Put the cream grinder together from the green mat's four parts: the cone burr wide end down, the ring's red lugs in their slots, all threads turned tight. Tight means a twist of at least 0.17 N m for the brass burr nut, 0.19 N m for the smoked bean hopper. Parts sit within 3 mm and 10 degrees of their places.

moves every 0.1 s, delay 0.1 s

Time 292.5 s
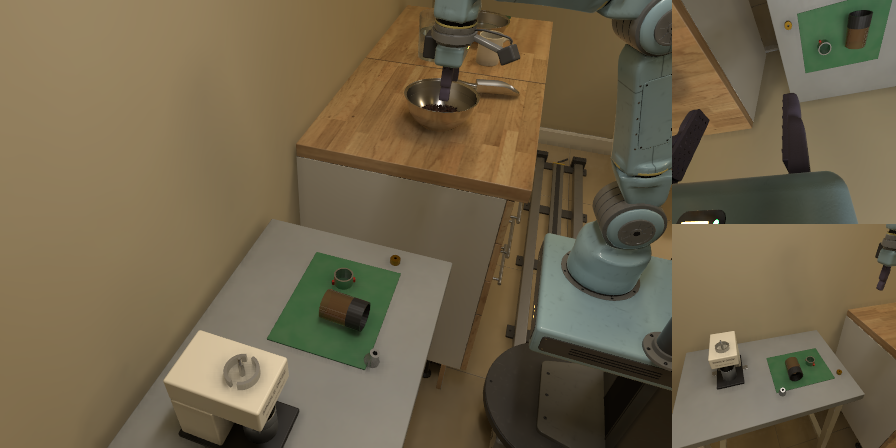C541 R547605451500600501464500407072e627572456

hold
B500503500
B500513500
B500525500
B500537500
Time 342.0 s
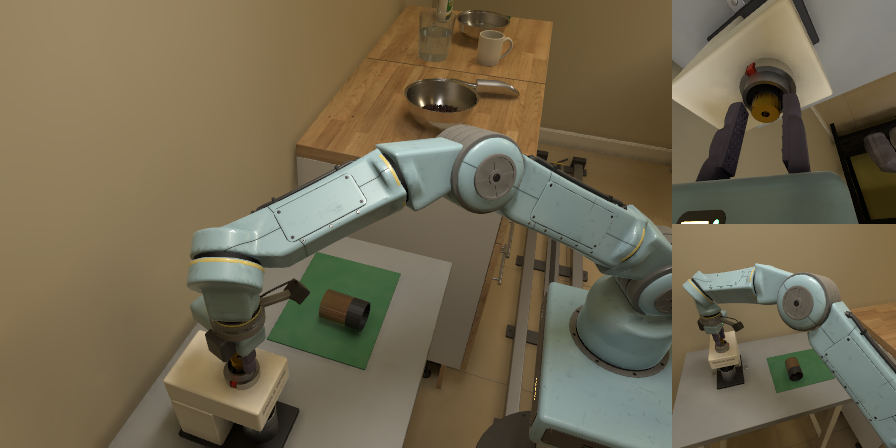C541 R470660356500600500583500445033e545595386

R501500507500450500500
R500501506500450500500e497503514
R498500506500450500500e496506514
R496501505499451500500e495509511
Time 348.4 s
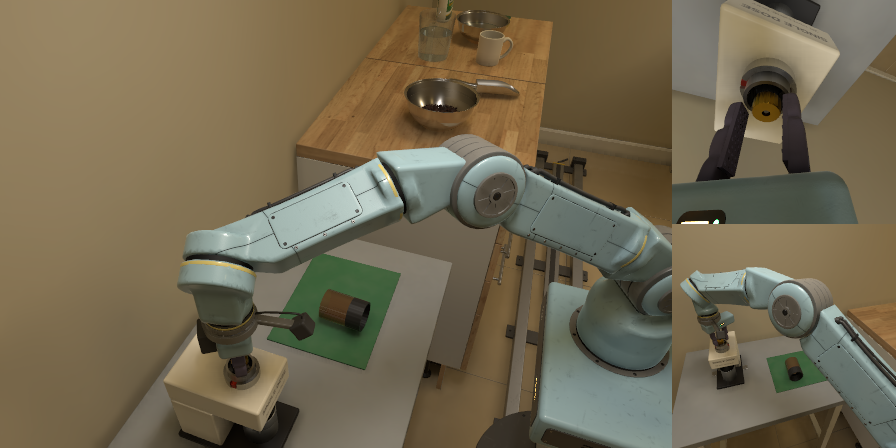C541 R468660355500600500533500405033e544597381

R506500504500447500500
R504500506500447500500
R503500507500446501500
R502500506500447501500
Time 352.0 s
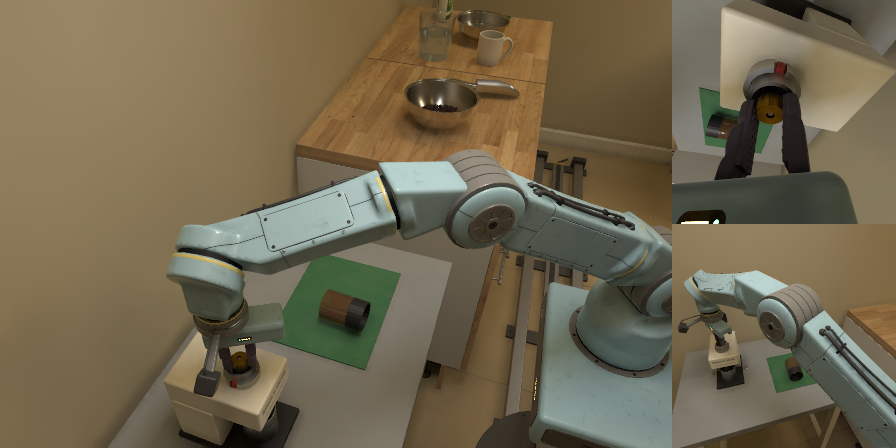C541 R464660358500600500400500491022e544600375

R503500506500553499500e502496498
R504500505500553499500
R504500505500553499500
R505500504500553499500
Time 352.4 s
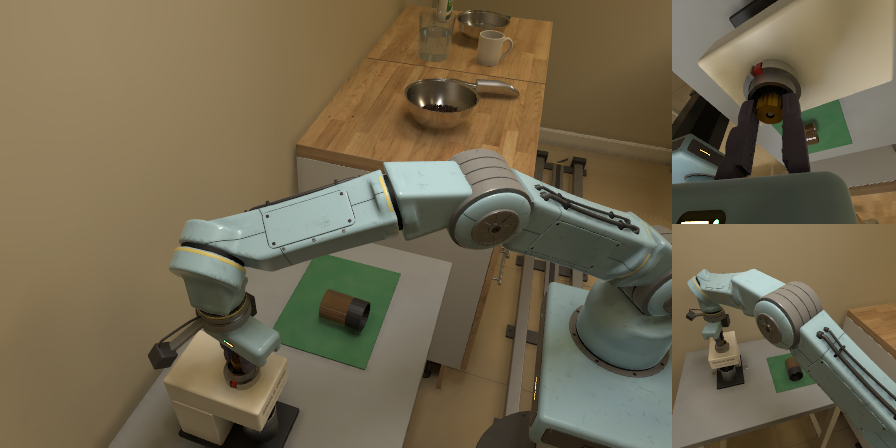C541 R465660360500600500424500565022e545599373

R505500502500552499500
R503500501499537500500
R502500500499515500500
hold
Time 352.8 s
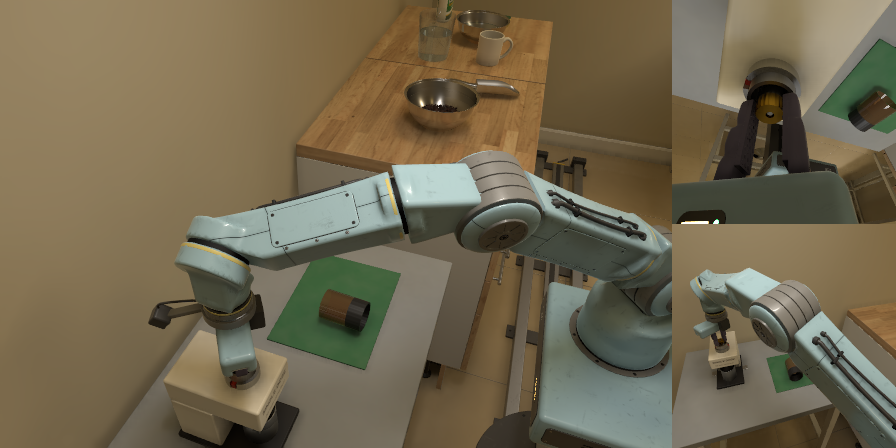C541 R466660361500600500476500597022e547597370

hold
R501500500500508499500
R502500500500515499500
R501500500500512500500
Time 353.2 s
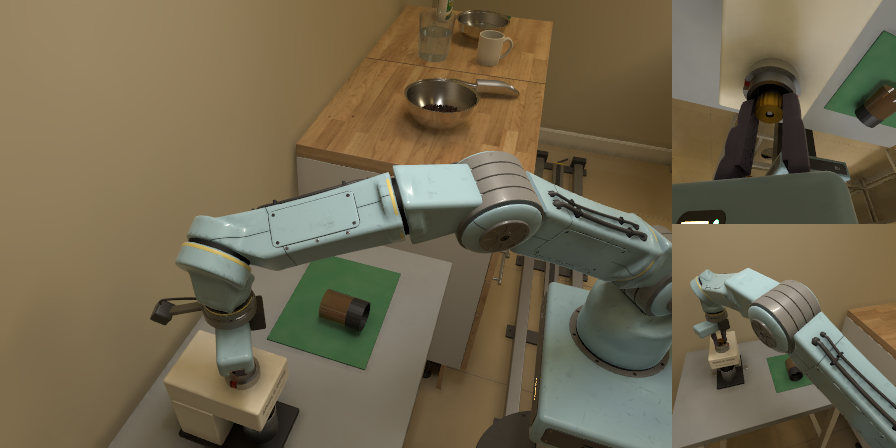C541 R467660361500600500486500599022e547597369

hold
hold
R500500500500501500511
hold
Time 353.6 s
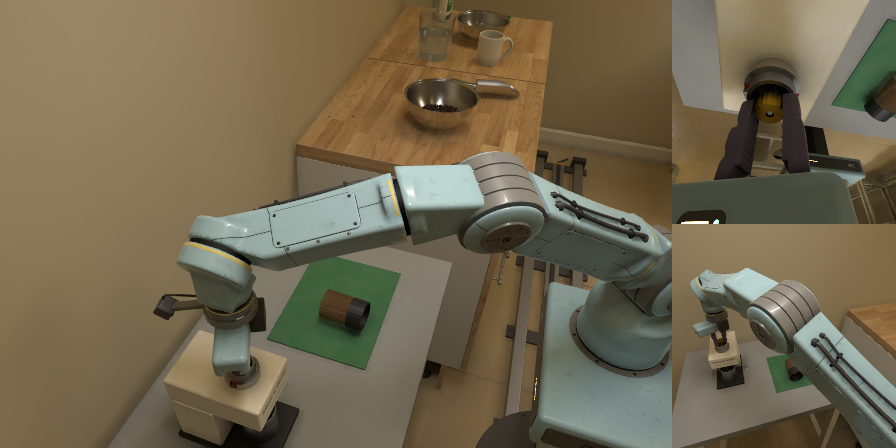C541 R467660361500600500490500599022e547597369

hold
hold
R500498500
R501487501500501499500
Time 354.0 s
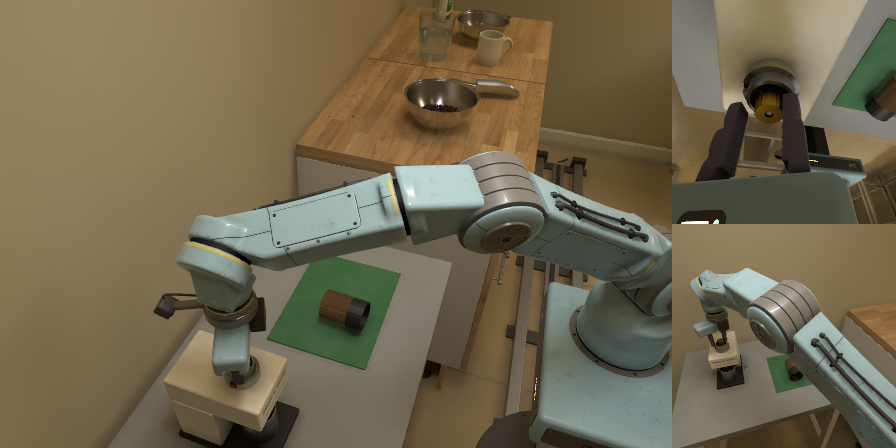C541 R467660361500600500490500600033e547597369

R502476506500502498539
R508478521500504496500
R514489537500506493500
R518498546500508492500
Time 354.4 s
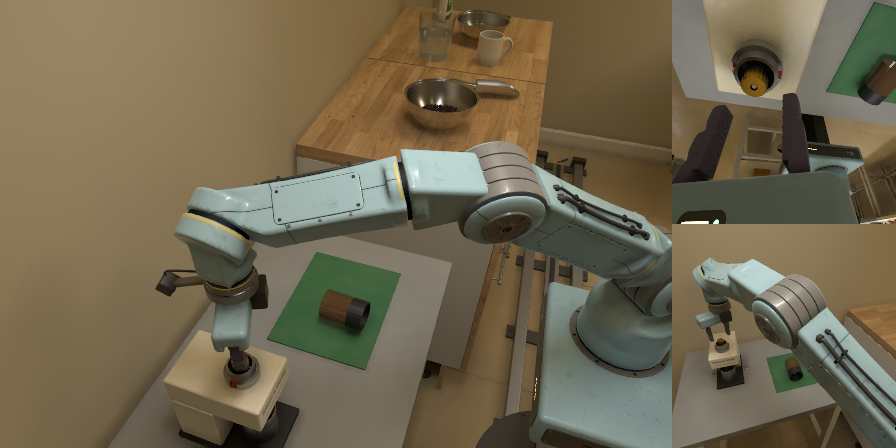C541 R469653367504600500495500600055e548595371

R520504547500509491500
R520508546500508491500
R519511547500508491500
R519514545499508491500
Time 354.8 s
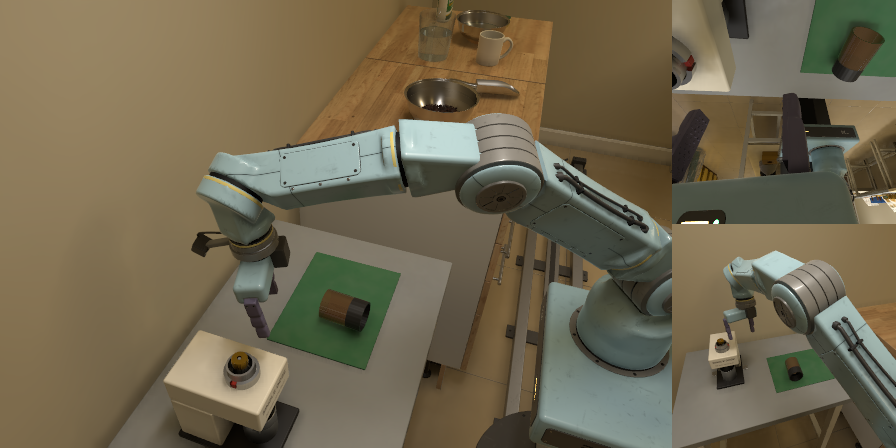C541 R479656390519598498509500600072e549590382

R518518543499508491500e496503524
R517523541499508491500
R517527540498509491500
R516530537498509492500
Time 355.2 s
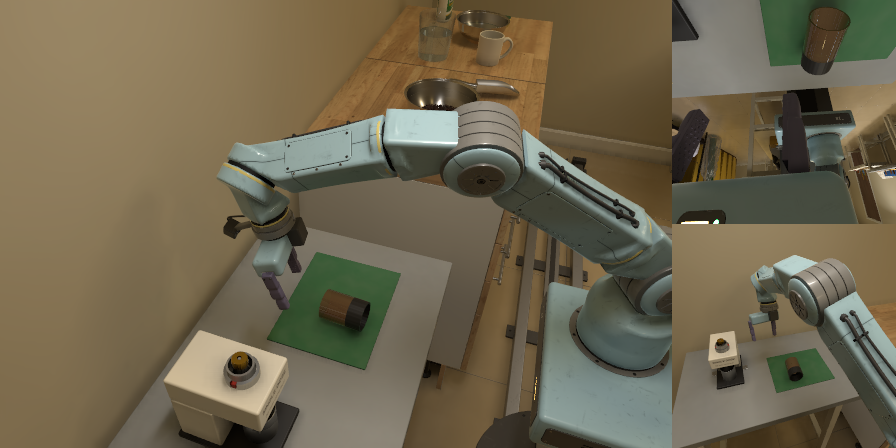C541 R486663406530595494520500598072e547592389

R515532536498508492500
R515533534498508492500
R515533531498508492500
R515531526497507493500
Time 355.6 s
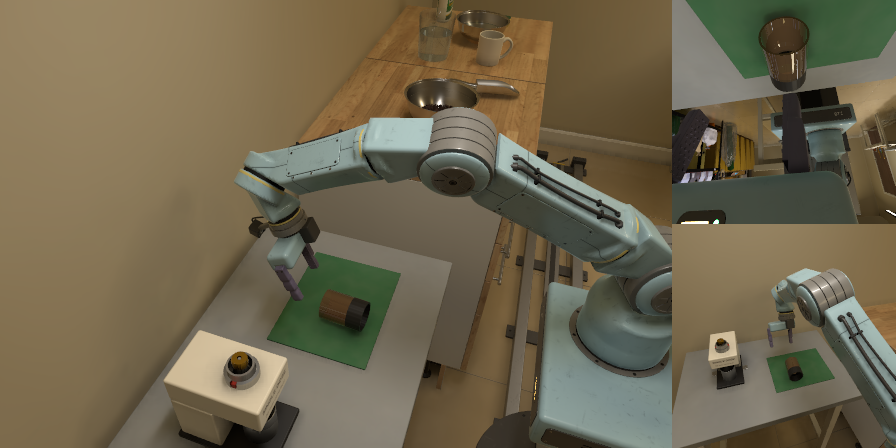C541 R493679423541590485533500594072e542601401

R513528519497505494500
R512524509499504496500
R510519500500502498500
R506510497500501499500
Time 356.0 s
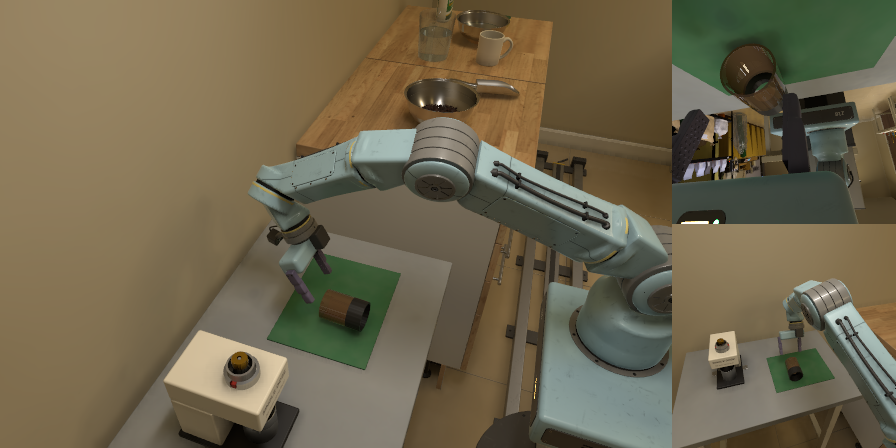C541 R498689428546587480539500592072e539606405

hold
hold
hold
R508506497
R516512493
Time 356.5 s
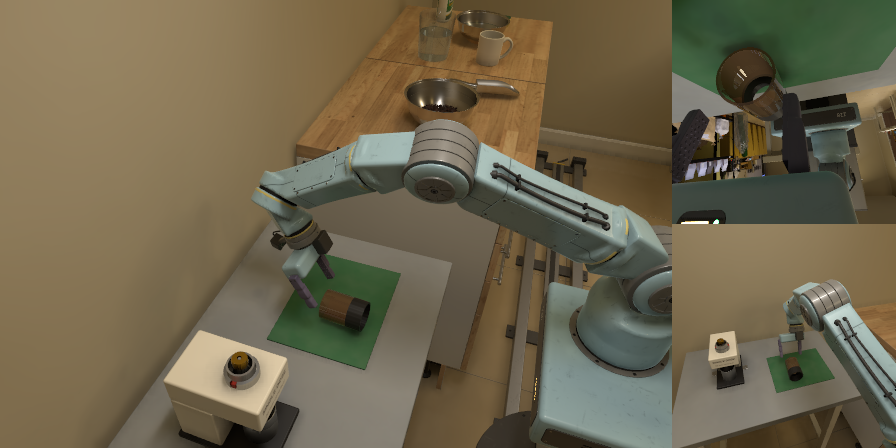C541 R499690427546587480540500592072e539606405

R517518491
R514522492e500499497
R510520493
R506514494
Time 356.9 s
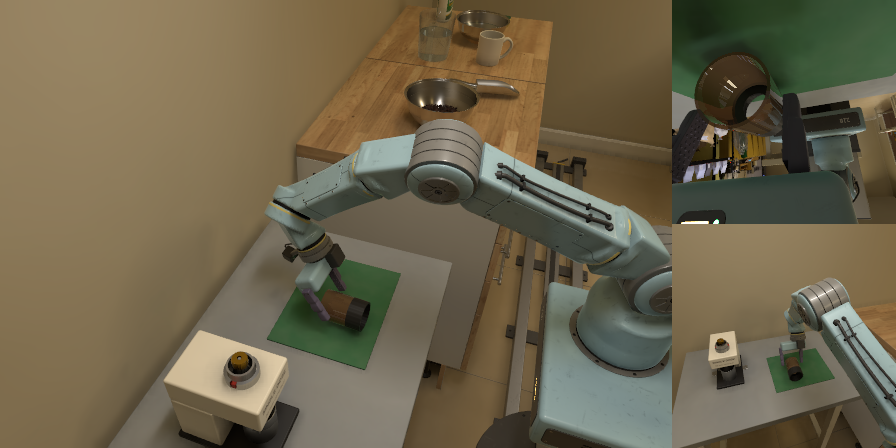C541 R506698424546586480539500592072e539605402

R503508496
hold
hold
R500500500500500501460
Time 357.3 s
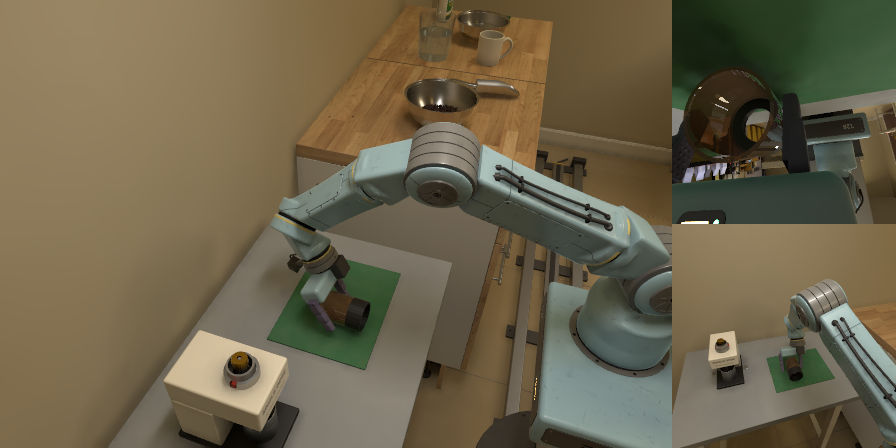C541 R507702423546587480540500592072e539606401

R500500500500500500460
R500499500500500500460
R500500500500500500460
R500500500500500500490
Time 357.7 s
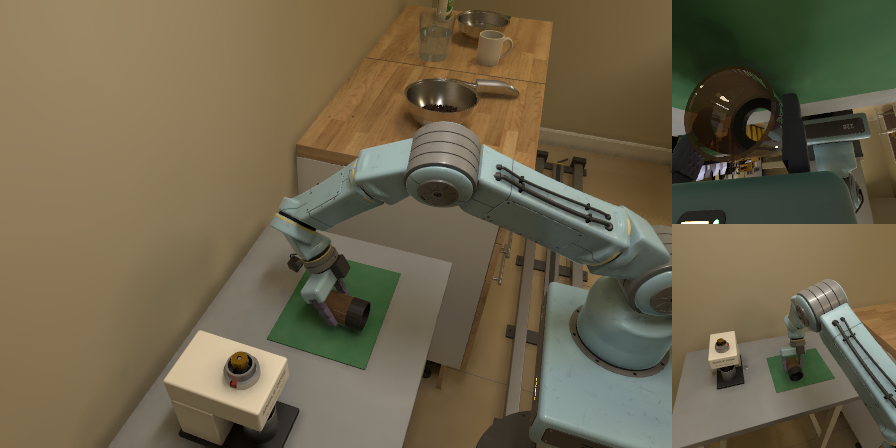C541 R507702423546587480540500592060e539605401

R500500500500500500490
R500500500500500500490
hold
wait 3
R496487502
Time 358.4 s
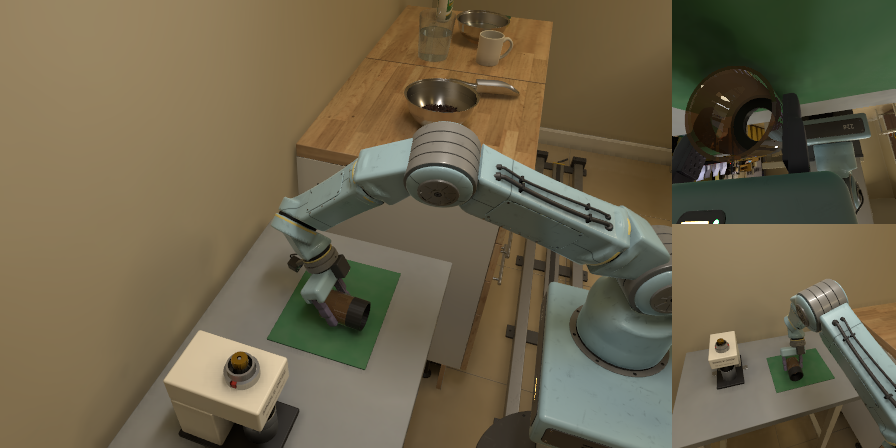C541 R508702423546587480540500592059e539605401

R493472503
R489463502501495503500
R486462499502489507500
R483464493503483510500
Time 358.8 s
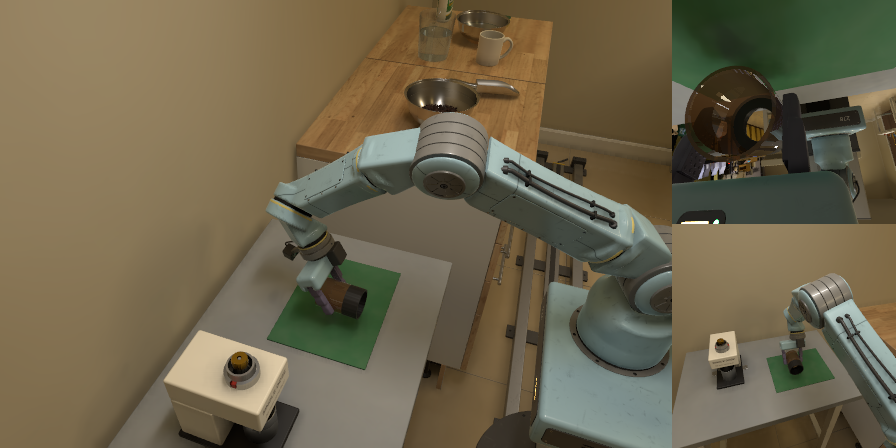C541 R505692423545588482537500593059e541601401

R481467488503479513500
R480471482503477515500
R480473479502476515500
R481475477500476515500
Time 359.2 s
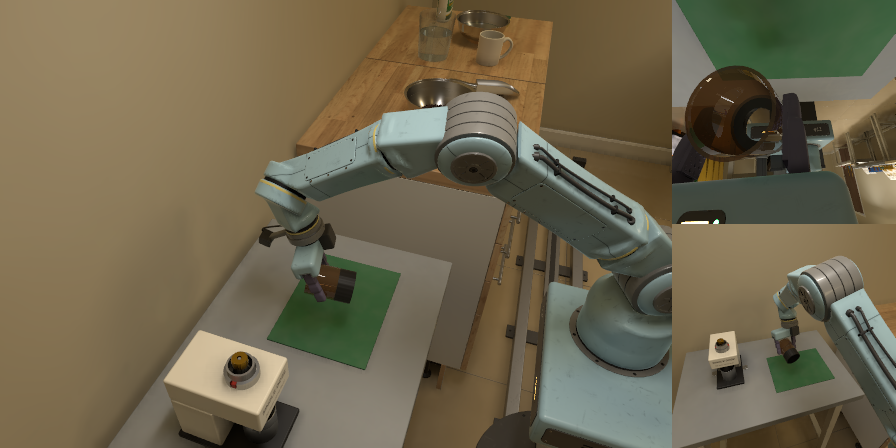C541 R497677418530595497508501600059e548590394

R481477475498477515500
R481476473496477515500
R481477472496477514500
R482477473495476514500
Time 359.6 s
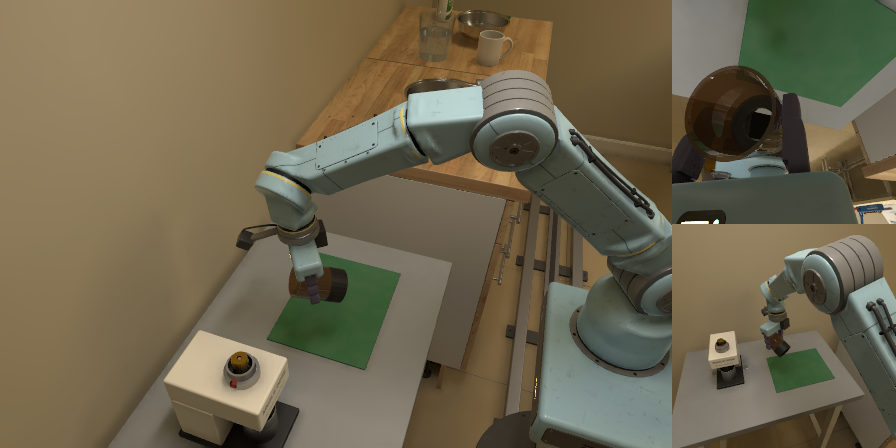C541 R488667408508600502472501596059e556581390

R483477471493476514500e514487510
R483476472491477513500
R483476472490477512500
R484477470489476511500
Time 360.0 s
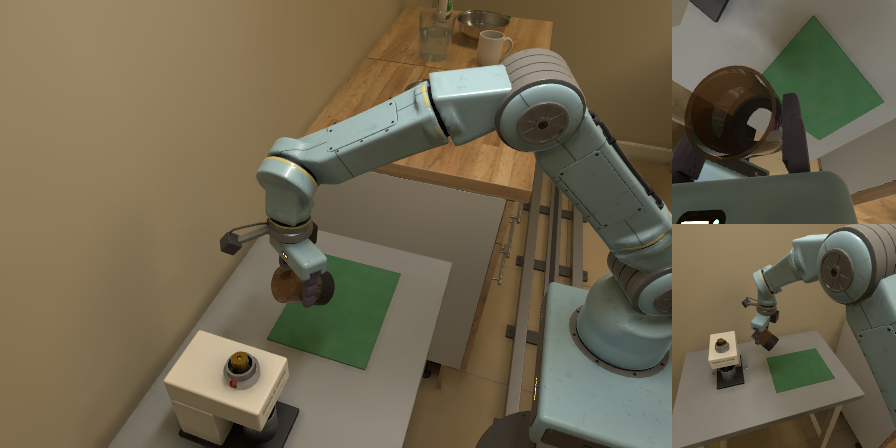C541 R480657395489599492440500580059e562576393

R485478470489476510500
R485479470488476509500
R485480469487477508500
R485483468486476507500
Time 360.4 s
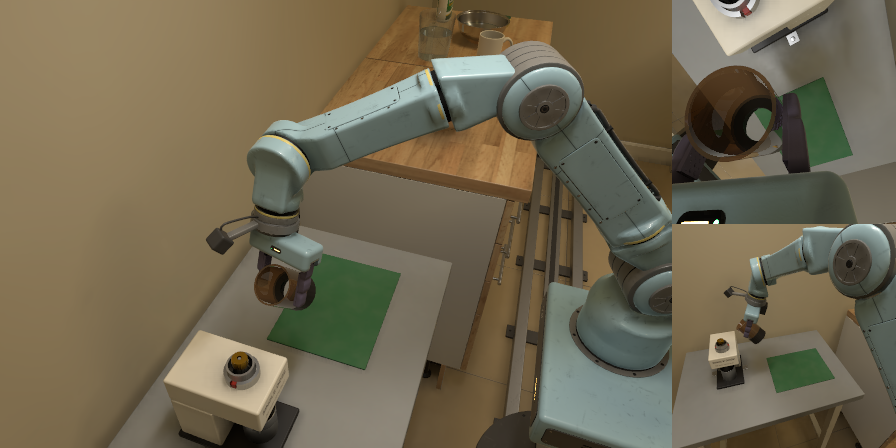C541 R473646380481592467413500550059e560577400

R485485467485476506500
R485490467485477504500
R485493467485477503500
R487497468486478502500
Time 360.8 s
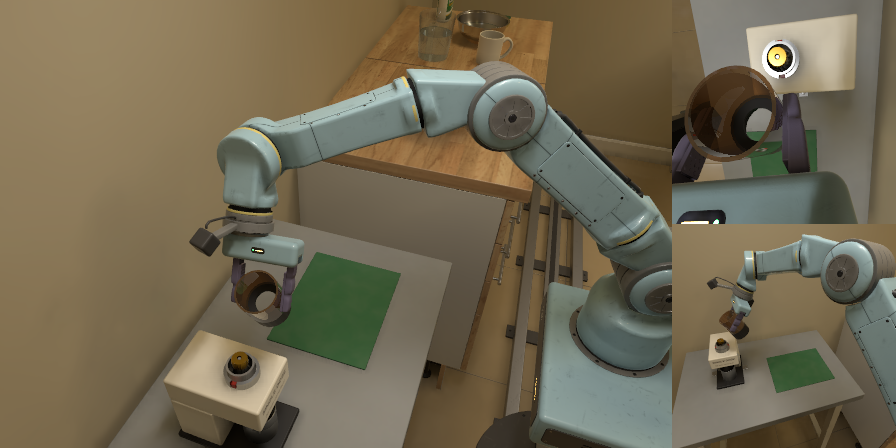C541 R467641368489583445402500520059e553585403

R488500471487480501500
R490504475489483500500
R492507480491487499500
R495507487494492499500
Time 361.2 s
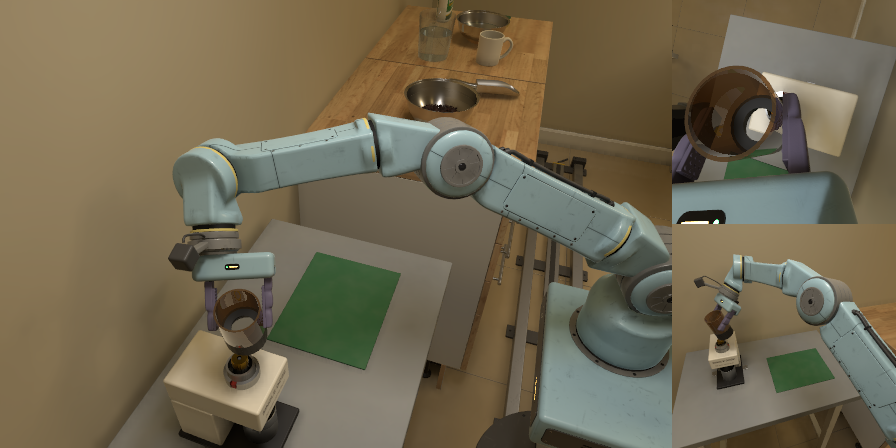C541 R462640355507571430400500490059e540604400

hold
R500500499499499500500
hold
hold
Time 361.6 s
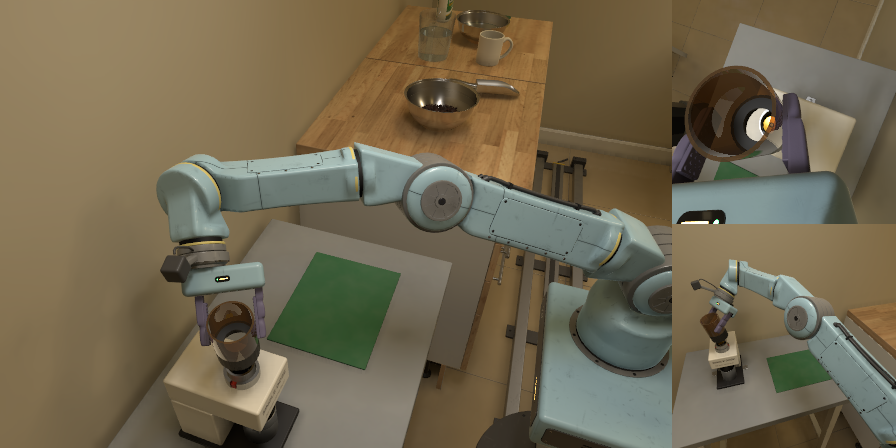C541 R461642352513567427401500483059e535614397

R500501500
R500506498
R500512497
R500514498
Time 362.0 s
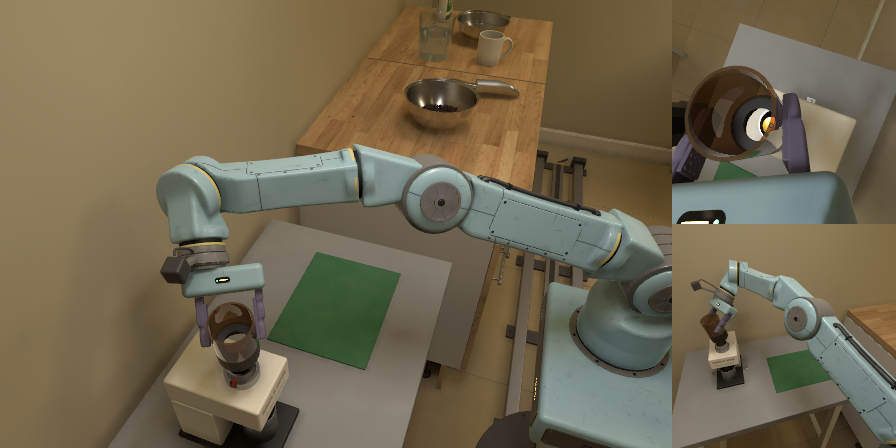C541 R461644351513567426402500483059e535614397

R500514500
R500512499
R500510498
R500508498501500500500
